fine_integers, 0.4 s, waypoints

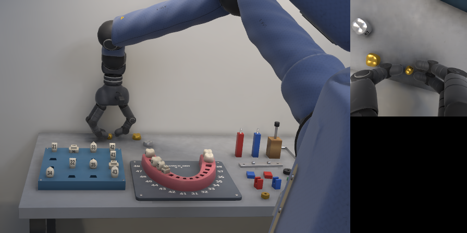R 777 -783 814, 1 -1 -100, 75 66 0, 25, tips 0 -24 159, 15 23 160, -15 23 161. Base. Camera 95 777 1420, 27 -92 -30, -95 -31 7
77708,-78315,81419,12852,28557,-25,2465,0,-2420,15894,1517,2290,16006,-1517,2301,16059,0,0,0

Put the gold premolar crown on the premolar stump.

77745,-78267,80215,12835,28540,-19,2468,0,-2411,15896,1517,2301,15998,-1517,2343,16051,-4,-1,-5
